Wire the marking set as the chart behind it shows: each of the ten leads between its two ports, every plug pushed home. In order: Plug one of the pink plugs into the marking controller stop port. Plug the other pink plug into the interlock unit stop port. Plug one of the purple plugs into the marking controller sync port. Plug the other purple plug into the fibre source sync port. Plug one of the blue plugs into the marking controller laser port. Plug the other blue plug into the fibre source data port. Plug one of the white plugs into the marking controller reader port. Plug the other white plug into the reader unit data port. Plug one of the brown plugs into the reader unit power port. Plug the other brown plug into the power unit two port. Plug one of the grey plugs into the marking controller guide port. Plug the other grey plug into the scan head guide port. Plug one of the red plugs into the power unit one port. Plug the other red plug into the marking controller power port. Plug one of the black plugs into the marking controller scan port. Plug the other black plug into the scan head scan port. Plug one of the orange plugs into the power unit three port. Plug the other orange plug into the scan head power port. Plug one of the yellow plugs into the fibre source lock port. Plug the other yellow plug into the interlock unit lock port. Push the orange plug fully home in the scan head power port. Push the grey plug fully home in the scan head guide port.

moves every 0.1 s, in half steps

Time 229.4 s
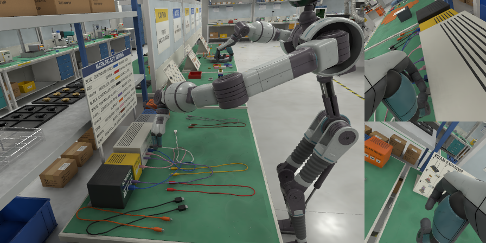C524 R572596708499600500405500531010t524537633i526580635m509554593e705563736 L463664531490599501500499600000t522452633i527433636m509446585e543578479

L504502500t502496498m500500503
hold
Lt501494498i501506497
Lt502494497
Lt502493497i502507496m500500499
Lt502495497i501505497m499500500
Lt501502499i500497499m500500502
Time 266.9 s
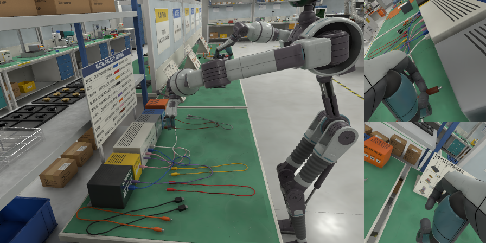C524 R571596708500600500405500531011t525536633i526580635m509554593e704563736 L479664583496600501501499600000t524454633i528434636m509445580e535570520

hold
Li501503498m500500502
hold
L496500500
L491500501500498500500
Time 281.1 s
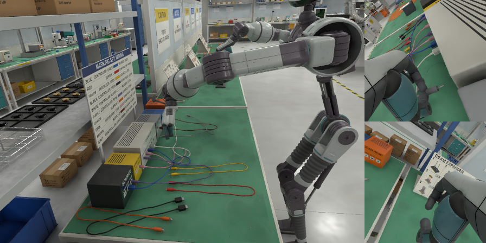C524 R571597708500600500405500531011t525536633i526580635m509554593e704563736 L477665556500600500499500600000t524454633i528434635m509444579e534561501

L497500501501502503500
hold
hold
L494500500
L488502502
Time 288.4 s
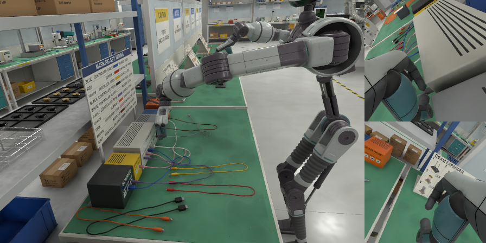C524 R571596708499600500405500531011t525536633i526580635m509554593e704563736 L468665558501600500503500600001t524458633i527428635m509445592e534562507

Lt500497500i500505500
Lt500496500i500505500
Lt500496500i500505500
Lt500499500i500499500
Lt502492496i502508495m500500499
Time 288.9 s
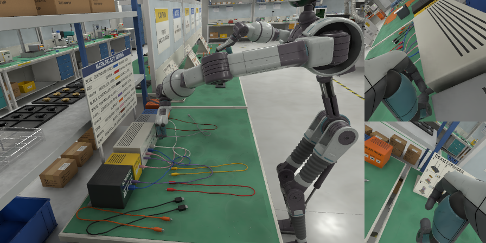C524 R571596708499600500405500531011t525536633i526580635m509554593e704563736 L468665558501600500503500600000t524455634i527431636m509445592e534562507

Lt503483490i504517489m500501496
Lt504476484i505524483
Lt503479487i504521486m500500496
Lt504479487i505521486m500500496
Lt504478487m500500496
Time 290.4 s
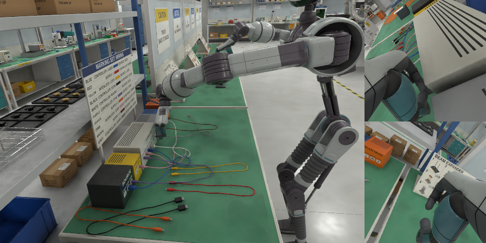C524 R571596708499600500405499531011t525536633i526580635m509554593e704563736 L468665558501600500502500600000t522452633i528434636m509445580e534563507

L486502503t504484491i504517489m500500502
hold
Lt504483490i504519488
hold
Lt505482489
Li505520487
L485502505
L483502504t505481488i505521486
L481502505
L479500504t505480487i505522485m500500499
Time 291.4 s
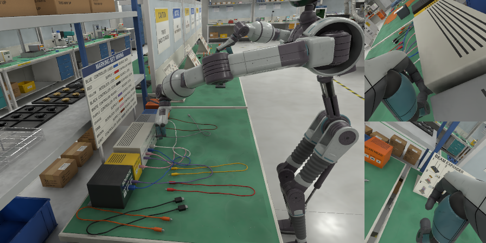C524 R571596708499600500405499531011t525536633i526580635m509554593e704563736 L468665558501600500502500600000t522451633i527433636m509445581e534563508

L476500506
Lt506479487
L476502506t506478487i505523484
hold
Lt506478486i505524483m500500499
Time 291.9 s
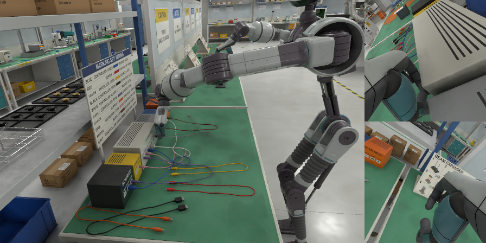C524 R571596708499600500405499531011t525536633i526580635m509554593e704563736 L466665558501600500502500600000t522451633i527433636m509445581e534563508

Lt507477485
Li506525482
L488504504
L499504504
L503504503
hold
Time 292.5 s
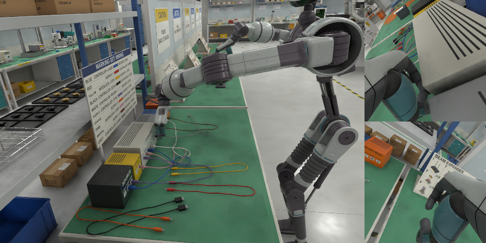C524 R571596708499600500405500531011t525536633i526580635m509554593e704563736 L467665558501600500502500600000t522451633i527433636m509445580e534563507

L501504503
hold
hold
L500500500500500500500
hold
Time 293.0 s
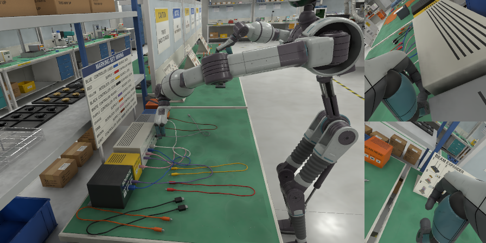C524 R571597708500600500405500531011t525536633i526580635m509554593e704563736 L467665558501600500502500600000t522451633i528434636m509445580e534563507

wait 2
Lt506477485i506523483
L501502503t504488492i503512491m500500504
L501504503t502504498i500495497m500502509
Lt502512500i499487499m500501511
L501502503t501513501i498486500m499500509
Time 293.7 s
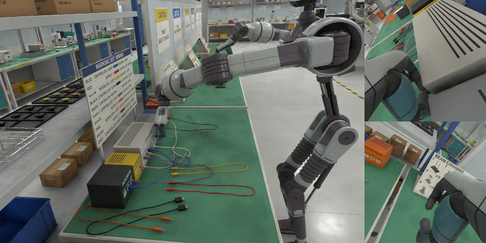C524 R571596708499600500405500531011t525536633i526580635m509554593e704563736 L467665558501600500502500600001t524458632i527426634m509446589e534563508

Lt501512502i498489502
Lt500504501i499497501
Lt500499500m500500501
Lt500498500
hold
L501496498
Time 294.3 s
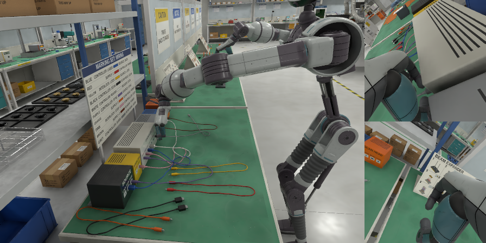C524 R571596708499600500405500531011t525536633i526580635m509554593e704563736 L467665558501600500502500600010t524463633i526420636m508446593e534563508

L504488500
L512476498
L525460497
L547452491
L577456486500502500500e507460440
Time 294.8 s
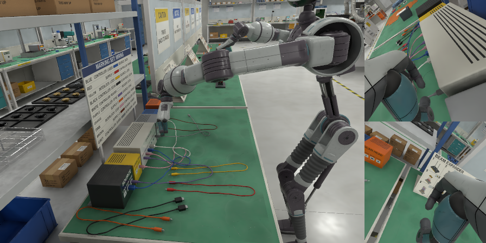C524 R571596708499600499405500531011t525536633i526580635m509554593e704563736 L472658558500600500502500600010t524463633i526420636m508446593e534558501

L594466469500508500500e512460421
L597470442499522497500e521458399
L586474416499534497500e532460379
L572474397499544497500e545454367
L562474389499550497500e559454360
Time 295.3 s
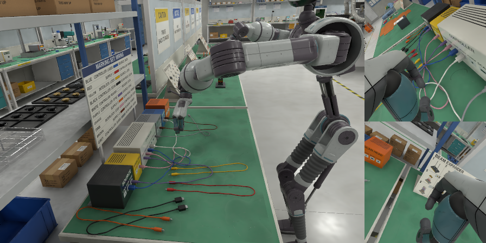C524 R571597708499600499405500531011t525536633i526580635m509554593e704563736 L494649542500600500525500597010t524463633i526420636m508446593e541547474

L558472388499552497500e570456358
L558474388499552497500e584464357
L558472389501552498500e601470355
L554470392500550500500e619478356
L553474396500548500500e627488368
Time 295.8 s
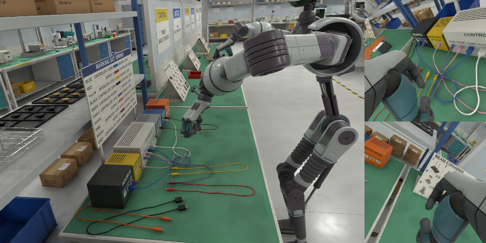C524 R571596708499600499405499531011t525536633i526580635m509554593e704563736 L509642513500600500566500575010t524463633i526420636m508446593e565538437

L551478400498546499500
L546478408500542500500
L541474415500540500500
L542482418501538498500
L541482420500536500500
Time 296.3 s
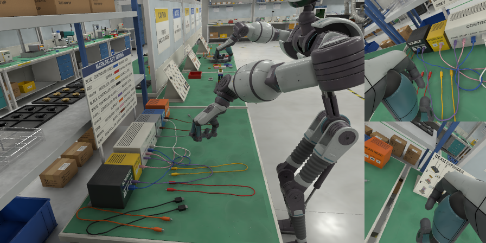C524 R571596708499600499405499531011t525536633i526580635m509554593e704563736 L521636490500600499590500544010t524463633i526420636m508446593e603544409

L540480423500536500500
L540482423500538500500
L542480418500540500500e668554469
L540480417500538500500e654540482
L531482433500528500500
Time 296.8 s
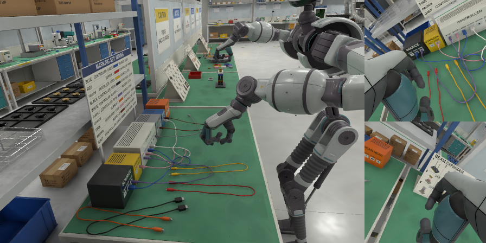C524 R571596708499600499405499531011t525536633i526580635m509554593e704563736 L532630469500600499599500512010t524463633i526420636m508446593e645557398

L521492459500518500500
L507496483500510500500
L500500496
hold
hold
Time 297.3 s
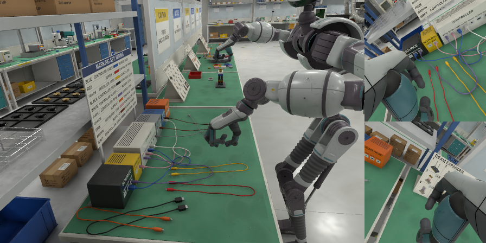C524 R571597708499600500405500531011t525536633i526580635m509554593e704563736 L534629464500600499600500503010t524463633i526420636m508446593e655560398

hold
B500503500
B500507500
B501512500
B501517499
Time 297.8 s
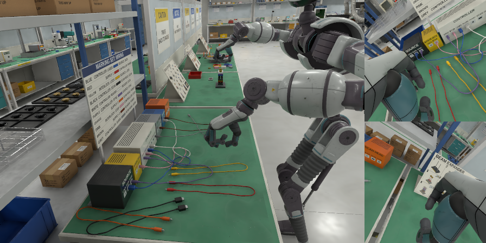C524 R570597706499600499405500531011t525536633i526580635m509554593e704563734 L534629462500600499600500503010t524463633i526420636m508446593e654560396

B500522499
B500525500
B500528500
B500532500
B500535499
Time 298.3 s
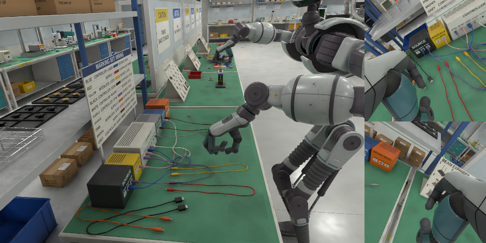C524 R569597693499600499405500531011t525536633i526580635m509554593e702563720 L532629449500600499600500503010t524463633i526420636m508446593e652560383

B500536499
B500538499
B500539500
B500539500
B500539500
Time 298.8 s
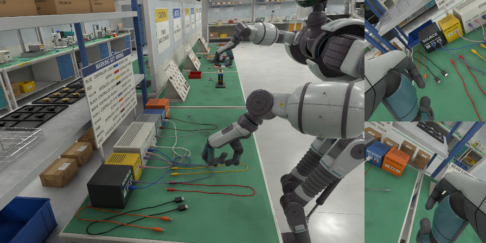C524 R566596673499600500405500531011t525536633i526580635m509554593e699563701 L529629429500600499600500502010t524463633i526420636m508446593e649560363

B500539499
B500538499
B501535499
B501533500
B500530500
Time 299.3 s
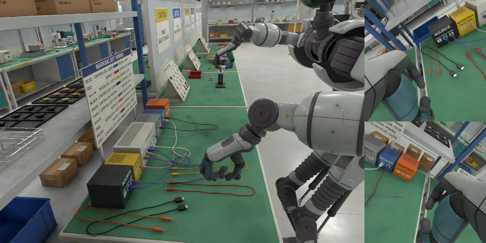C524 R563596654499600500405500531011t525536633i526580635m509554593e697563682 L526629410500600499600500502010t524463633i526420636m508446593e645560344

B500527500
B500523499
B500519499
B500515500
B500510500
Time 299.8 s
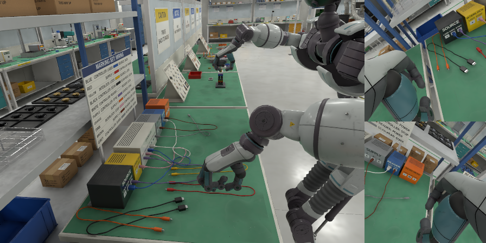C524 R562596643499600500405500531011t525536633i526580635m509554593e695563670 L524629399500600499600500502010t524463633i526420636m508446593e643560333

B500506500
hold
hold
hold
R488512502500514500500
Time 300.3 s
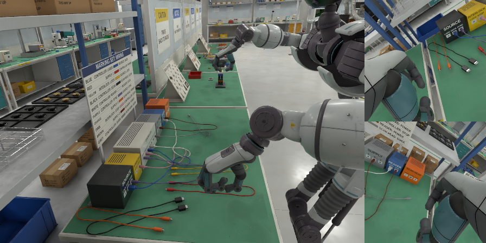C524 R562596642499600500405500531011t525536633i526580635m509554593e695563669 L524629398500600499600500502010t524463633i526420636m508446593e643560332

R478524502500530500500
R461542501500548500500
R448554505502562501500
R443562507503570499500
R441562507503572499500
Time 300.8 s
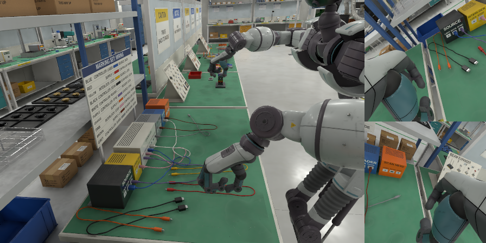C524 R552607643500600499428500569011t525536633i526580635m509554593e677554674 L524629398500600499600500502010t524463633i526420636m508446593e643560331

R441562507502572501500
R442562505502572501500e348458503
R442562505503572499500e340460491
R442562505503572499500e340466481
R440564504503572499500e345480472
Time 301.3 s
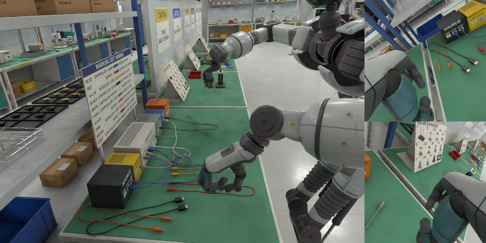C524 R538622645499600499478500597011t525536633i526580635m509554593e639543674 L524629398500600499600500502010t524463633i526420636m508446593e643559331

R439564506503572499500e357496468
R441562507503572499500e365508461
R442562505501572498500e375516456
R440556504501570498500e386522452
R442566505501570498500e393536450
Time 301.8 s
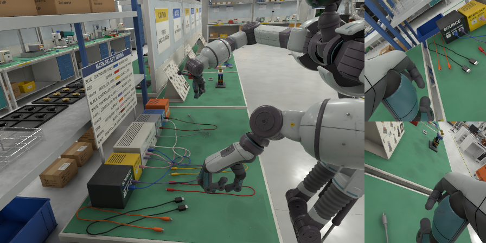C524 R522640647500600500547500588011t525536633i526580635m509554593e606546664 L524629398500600499600500502010t524463633i526420636m508446593e643559331

R439568506503570499500e401544447
R443578507503568499500e408552444
R452588507500554500500e427556447
R470596505500538500500e445558454
R486578503501520503500
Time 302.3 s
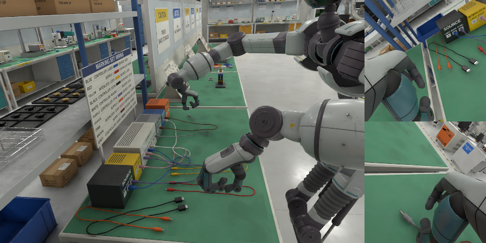C524 R509658648501600500584499554011t525536633i526580635m509554593e584560650 L523629398500600499600500502010t524463633i526420636m508446593e643560331

R497550501501506503500
R500522500
hold
hold
hold
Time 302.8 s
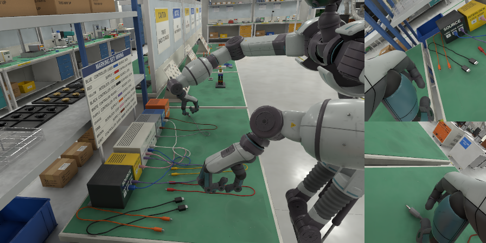C524 R508667649500600501587499550011t525536633i526580635m509554593e583563648 L524629398500600499600500502010t524463633i526420636m508446593e643560331

R499508502500502500500
R499518504500504500500
R499526504499504502500
R499526504499504502500
R499520502501504503500
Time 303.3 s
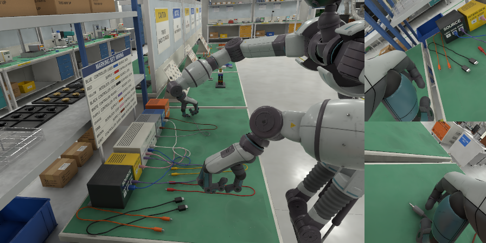C524 R508672649500600500588500547011t525536633i526580635m509554593e582566647 L524629398500600499600500502010t524463633i526420636m508446593e643560331

R500512500
R500504500500502500500
hold
hold
R500502500
R500504500
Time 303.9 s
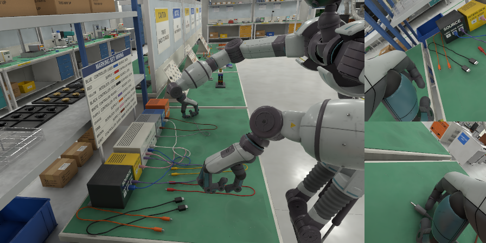C524 R508674649499600501589500546011t525536633i526580635m509554593e581567647 L524629398500600499600500502010t524463633i526420636m508446593e643560331

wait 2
Ri500499501
Rt499503500i500496501
hold
Rt499504500i500496501
Rt500503500i500496501
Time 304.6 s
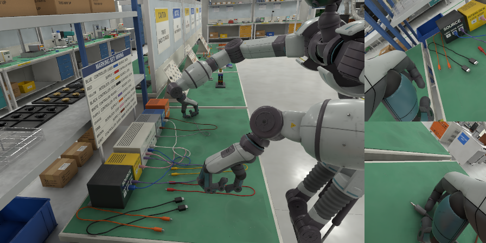C524 R508674650499600501589500546005t524540633i527575635m509554593e581567647 L524629398500600499600500502010t524463633i526420636m508446593e643560331

Rt500503500i500496501
Rt500503500i500495500
Rt500504500i500495500
Rt500504500i500495501
Rt501499500i500500501
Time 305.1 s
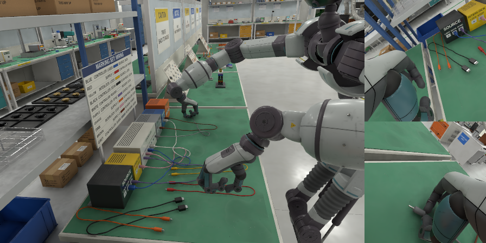C524 R508674649499600501589500546000t524544634i527569635m509554593e581567647 L524629398500600499600500502010t524463633i526420636m508446593e643560331

Rt501501498i500500499m500500499
Rt501503498i501498498m500500496
R500502500t501507497i501494497
R500494500t500504499i500496499m500500496
R500486500t500501500i500499501m500500496
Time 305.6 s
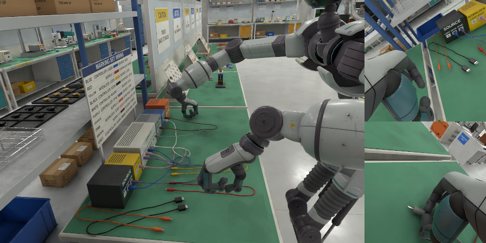C524 R508673649499600501589500546000t524545632i528567634m509554588e582567647 L524629398500600499600500502010t524463633i526420636m508446593e643560331

R499470502t500502500i500499500m500500496
R500456500500498500500m500500496e507472509
R498440495500492500500i500498499m500500497e512460513
R497432490500484500500e515458517
R497440480500466500500e517460518
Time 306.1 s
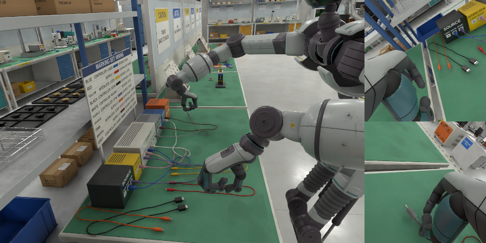C524 R507661649499600501586501551000t525547633i528566634m509554583e584560650 L524629398500600499600500502010t524463633i526420636m508446593e643559331

R496452468500450500500t500502499i500498499m500501499e517462516
R493470463500442500500t500503499i500497499m500501498e514470512
R495488470500452500500t500503499m500501497e510482508
R498498484t500504499i500496499
R497500497498494499500t501505498i501496498m500500498
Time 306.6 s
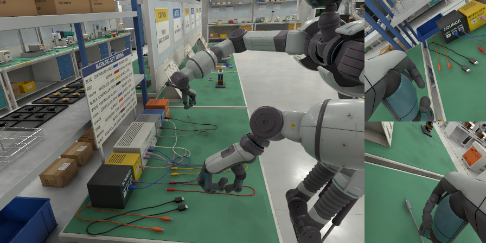C524 R506654641499600501560500580000t524548632i528565634m509556580e587553653 L524629398500600499600500502010t524463633i526420636m508446593e643559331

Ri501496498
Rt500502499i500498499m500501497
Rt500501500i500499500m500501500
R501502503500504500500t500499500i500501500m500500502
R501510513500518500500t500496501i500505501m500499506
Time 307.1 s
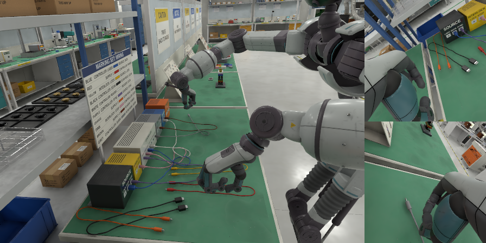C524 R506655642499600500562501578000t524548633i528566635m509556580e587554652 L524629398500600499600500502010t524463633i526420636m508446593e643559331

R501522524500536500500t500491501i499512501m500500507
R502540538501554498500t500489501i498514501m500499511
R501550541501558498500m500499509
R501552530503542499500t500496500i499504500e480534479
R500540515502522501500e486520486
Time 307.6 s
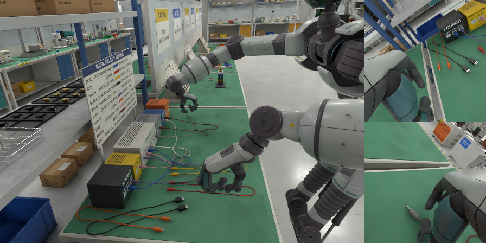C524 R506665650500600501588500548010t524537634i526580636m509554592e583562648 L523629398500600499600500502010t524463633i526420636m508446593e643559331

R500520504
R501506503500502500500
R500498500
hold
R500504500
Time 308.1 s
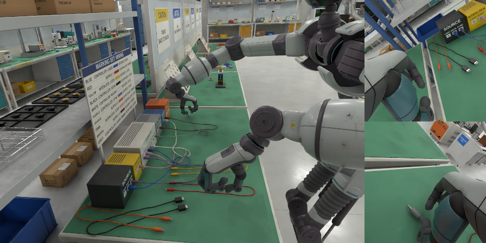C524 R507667650500600501589500546010t524537633i526580636m509554592e582564647 L524629398500600499600500502010t524463633i526420636m508446593e643559331

R500512500
R503522499
R502528501
R500528500499502502500
R500520500
